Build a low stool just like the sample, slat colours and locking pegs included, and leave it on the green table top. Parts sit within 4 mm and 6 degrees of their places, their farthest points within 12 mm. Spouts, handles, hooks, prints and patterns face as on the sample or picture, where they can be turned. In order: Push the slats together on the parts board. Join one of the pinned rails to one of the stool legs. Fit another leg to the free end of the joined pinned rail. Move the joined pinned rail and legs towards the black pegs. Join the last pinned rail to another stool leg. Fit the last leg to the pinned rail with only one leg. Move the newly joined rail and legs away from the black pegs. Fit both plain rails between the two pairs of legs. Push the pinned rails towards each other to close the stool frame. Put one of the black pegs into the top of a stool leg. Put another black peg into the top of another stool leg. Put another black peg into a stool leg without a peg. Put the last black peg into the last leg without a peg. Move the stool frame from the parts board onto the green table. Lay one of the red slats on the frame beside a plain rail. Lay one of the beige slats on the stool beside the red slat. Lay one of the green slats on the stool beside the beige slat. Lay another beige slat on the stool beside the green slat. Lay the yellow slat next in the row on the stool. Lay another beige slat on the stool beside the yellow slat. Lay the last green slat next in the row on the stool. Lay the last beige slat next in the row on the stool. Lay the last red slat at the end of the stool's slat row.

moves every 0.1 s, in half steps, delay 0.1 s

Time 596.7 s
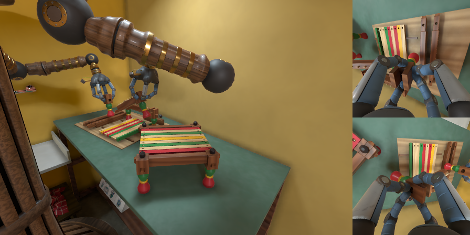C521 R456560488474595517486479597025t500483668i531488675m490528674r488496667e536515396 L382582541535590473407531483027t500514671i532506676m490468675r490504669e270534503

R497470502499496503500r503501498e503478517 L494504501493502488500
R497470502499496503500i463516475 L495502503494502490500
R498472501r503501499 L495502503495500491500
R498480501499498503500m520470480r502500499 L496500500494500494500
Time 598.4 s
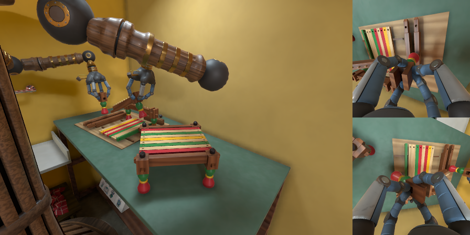C521 R449566495472595513483481597026t500483669i531488675m491528674r489496667e532519406 L369580549523596482403521488027t500514671i532506676m490468675r490504669e265524506

R483544510t500498501r503502497 L499498498
R488542507m523470479r503502498
R492540502r502501499
R495538498t500498502
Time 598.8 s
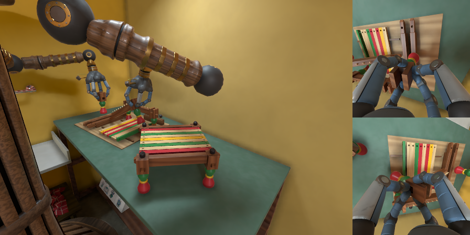C521 R445577497472595513483481597027t500482669i531488675m491528674r489496666e530524407 L368580550521596483403519488027t500514671i532506676m490468675r490504669e265523506

R502534495 Lt500492495
R510526492i464519476m523470479
R512522489
R512520489i464519475
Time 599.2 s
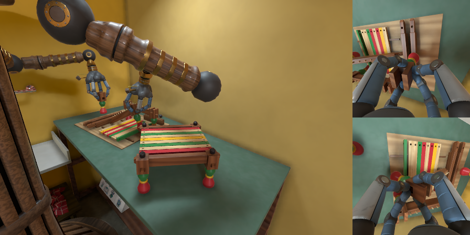C521 R446585497472595514483481597027t500482669i531488675m491528674r489496667e529528404 L368580550521596483403519488027t500514671i532506676m490468675r490504669e265523506

R512520489e501504486
R512522489
R512520489i464520476r502500499 Lt500492496i465488479m514536478
R510518490
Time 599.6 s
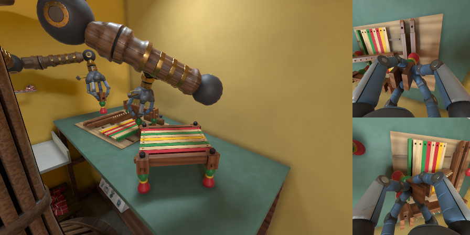C521 R449590495472595514483481597027t500481670i530487674m491528674r488496667e529530399 L368580550521596483403519488027t500514671i532506676m490468675r490504669e265523506

R507512492
Ri465521476
R501498497499500498500t500507495i469513482m509472483r510504492
R499498498
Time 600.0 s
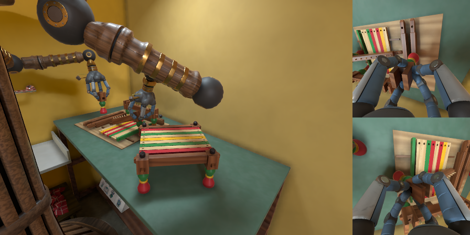C521 R450593493472595514483480597028t500480670i530487674m491528674r488496667e529531397 L368580550521596483403519488027t500514671i532506676m490468675r490504669e265523506

Rt500505496
Rt500502499r511503492
Rm511472483
R499498498i469514482
R499502498
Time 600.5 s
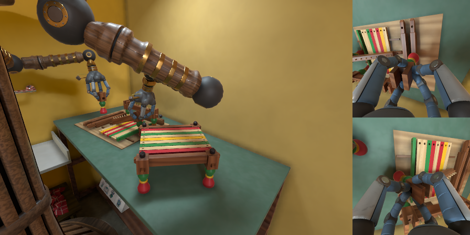C521 R450593493472595514483481597025t500483668i529487674m490528674r488496668e529530398 L368580550521596483403519488027t500514671i532506676m490468675r490504669e265523506

R499504498m512472483r512504491
R499506498
Rt500501500
Lt500493496i464487478m514536477
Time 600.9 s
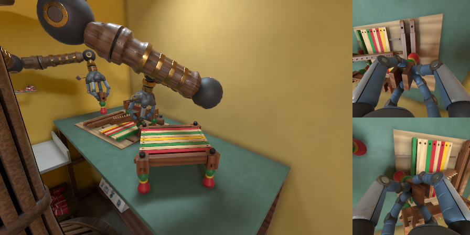C521 R450594493472595514483481597025t500483668i529487674m490527673r488496667e529531398 L368580550521596483403519488027t500514671i532506676m490468675r490504669e265523506

Ri469515482
Rm513472483
R499496498
hold
R499498498
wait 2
R499496498
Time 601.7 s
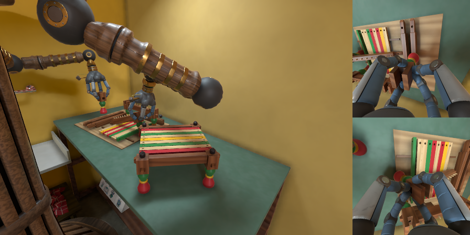C521 R450594494472595514483481597025t500483669i529487674m490527674r488496667e529531398 L368580550521596483403519488027t500514671i532506676m490468675r490504669e265523506

Rt499500500m514472483r512504490
Ri469516481
Lt500494496i464487477m515537477r516496487
R499500498i480505490m509482491r508503495
Ri496502499m502497499r501500499 Lt500493496r516497488
Rt500499500i501500500m500501500r499500500
Rt500499500i501501500m500502500r498500500
Rt500498500i501501500m501502500r497500501
Rt500497501i502501500m501502500r497500501
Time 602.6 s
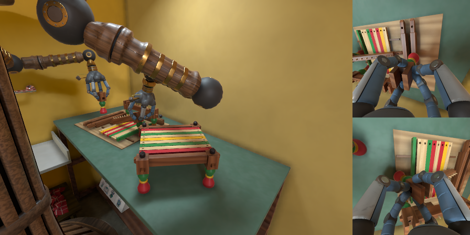C521 R450594494472595514483481597030t500481669i532485675m489530674r486496668e529531398 L368580550521596483403519488027t500515671i532506676m490468675r490504669e265523506

Rt500488504i510504501m504510502r484501505
Rt500477507i520509503m505521504r473502508
Rt500473508i521511504m508523504r469503509
Rt500479505i513509503m507514503r476502506
Ri505505501r485502503 Lt500494497m516537476r516496487
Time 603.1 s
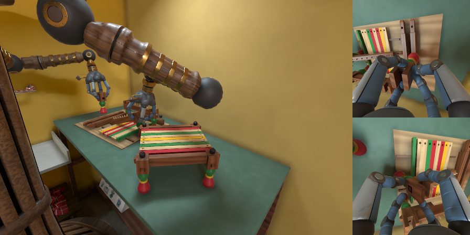C521 R450594494472595514483481597076t500455677i551496678m496551678r458499677e529531398 L368580550521596483403519488027t500515671i532506676m490468675r490504669e265523506

Rt500495501
Rt500497501i500501500 Li464486477r515497488
Ri500501500m501500500r498500501
Lm516537477
Li463486477r517496487
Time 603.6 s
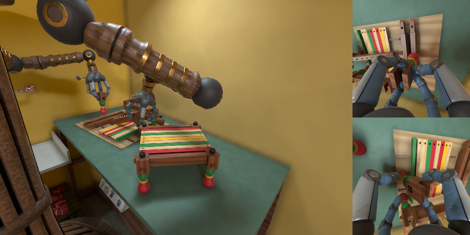C521 R450594494472595514483481597087t500447679i553500679m500553679r446500679e529531398 L368580550521596483403519488027t500515671i532506676m490468675r490504669e265523506

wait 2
Li464486477r515497489
hold
Lr517496488
Li463486476r517496487
Li464486477r515497488
hold
R499498498499500498500
R496500500495500491500 Li463486476r517496487
R492500502490498483500
R489498504486498476500 Lt500495497
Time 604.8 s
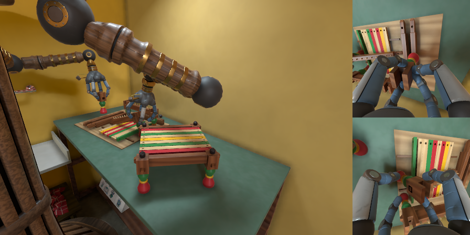C521 R450594494477597511482484597087t500446679i553500679m500553679r446500679e529529404 L368580550521596483403519488027t500515671i532506676m490468675r490504669e265523506

R484494504483500470500 Lt500494497m517537477r515498489
R482492505483500470500
R485494506483498470500 Lt500495497r517496487
R486494503482498469500
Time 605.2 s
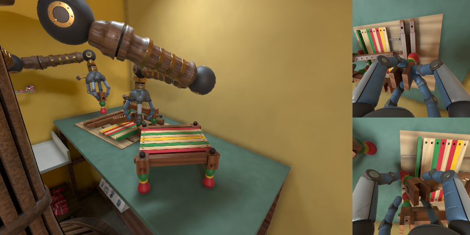C521 R448594495498600499480501598087t500446679i553500679m500553679r446500679e524521426 L368580550521596483403519488027t500515672i532506676m490468675r490504669e265523506

R486494503482498469500e455456605
R486496503483498470500e451440605
R487496505484500472500e450432599
R489494504487500477500e452440582
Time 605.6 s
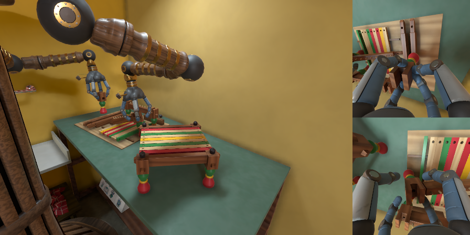C521 R446593496521597486481519596087t500446679i553500679m500553679r446500679e514509448 L368580550521596483403519488027t500515671i532506676m490468675r490504669e265523506

R492494502491500484500e463452557
Re482476526
hold
R503500496
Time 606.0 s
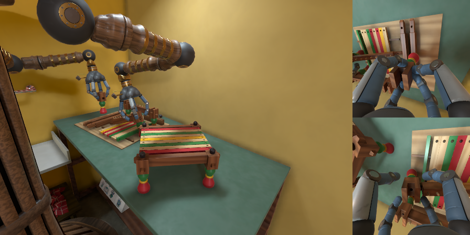C521 R444592496531593480483526595087t500446679i553500679m500553679r446500679e509502456 L368580550521596483403519488027t500515671i532506676m490468675r490504669e265523506

hold
Li463485476
hold
R503500496 Lm517536477
